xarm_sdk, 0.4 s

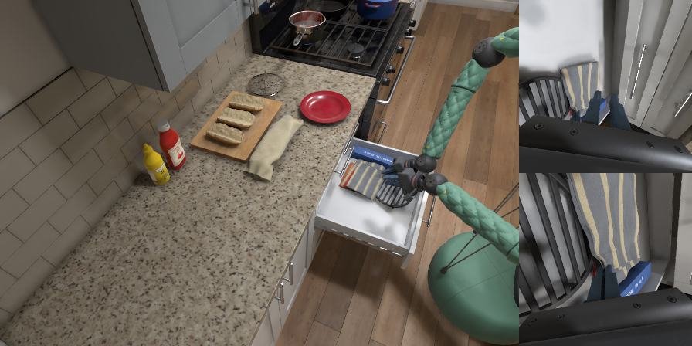R 637 -111 47, 73 0 -69, 69 1 73, 3. L 609 46 183, 83 -19 -53, 50 -20 84, 17. Base. Camera 567 1069 1366, 37 -53 -76, -87 -49 -8
right.set_servo_cartesian([636.9, -111.0, 46.8, 133.3, 0.2, 90.6])
right.set_gripper_position(27)
left.set_servo_cartesian([608.7, 46.1, 182.5, 122.2, -4.0, 74.8])
left.set_gripper_position(132)
base.move(0.0, 0.0, 0.0)

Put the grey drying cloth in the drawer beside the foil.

right.set_servo_cartesian([636.6, -113.1, 54.0, 133.4, 0.2, 90.1])
right.set_gripper_position(48)
left.set_servo_cartesian([608.8, 45.9, 182.4, 122.2, -4.0, 74.8])
base.move(-0.1, -0.2, 0.0)
